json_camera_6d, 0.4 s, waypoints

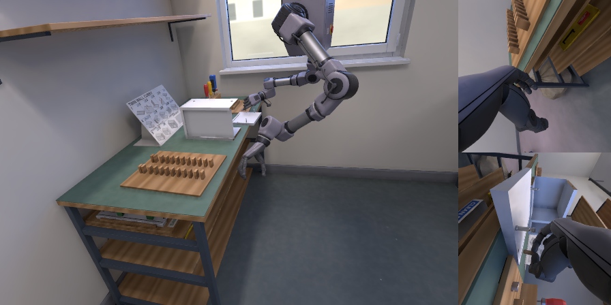R 100 -310 1774, -79 40 47, -39 27 -88, 0, tips 15 37 107, 21 53 109, 5 45 63, -12 43 55, -28 40 50. L 106 97 1076, 16 98 -11, 98 -16 -6, 65, tips 15 -6 124, 24 -87 125, 5 -87 125, -14 -86 122, -36 -87 109. Base. Camera 1417, -11 -88 -47
{"right": {"position": [0.100, -0.310, 1.774], "rotation": [0.474, 0.879, 0.053, -0.393, 0.265, -0.880], "gripper": 0.000, "thumb": [0.015, 0.037, 0.107], "index": [0.021, 0.053, 0.109], "middle": [0.005, 0.045, 0.063], "ring": [-0.012, 0.043, 0.055], "little": [-0.028, 0.040, 0.050]}, "left": {"position": [0.106, 0.097, 1.076], "rotation": [0.075, 0.095, 0.993, 0.985, -0.164, -0.059], "gripper": 0.065, "thumb": [0.015, -0.006, 0.124], "index": [0.024, -0.087, 0.125], "middle": [0.005, -0.087, 0.125], "ring": [-0.014, -0.086, 0.122], "little": [-0.036, -0.087, 0.109]}, "base": [0.000, 0.000, 0.000]}

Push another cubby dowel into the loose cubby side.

{"right": {"position": [0.100, -0.302, 1.779], "rotation": [0.474, 0.879, 0.053, -0.393, 0.265, -0.880], "gripper": 0.000, "thumb": [0.017, 0.043, 0.105], "index": [0.020, 0.046, 0.104], "middle": [0.005, 0.045, 0.063], "ring": [-0.012, 0.043, 0.055], "little": [-0.028, 0.040, 0.050]}, "left": {"position": [0.106, 0.097, 1.075], "rotation": [0.075, 0.095, 0.993, 0.985, -0.163, -0.059], "gripper": 0.065, "thumb": [0.015, -0.007, 0.124], "index": [0.024, -0.087, 0.125], "middle": [0.005, -0.087, 0.125], "ring": [-0.014, -0.087, 0.122], "little": [-0.037, -0.087, 0.109]}, "base": [0.000, 0.000, 0.000]}
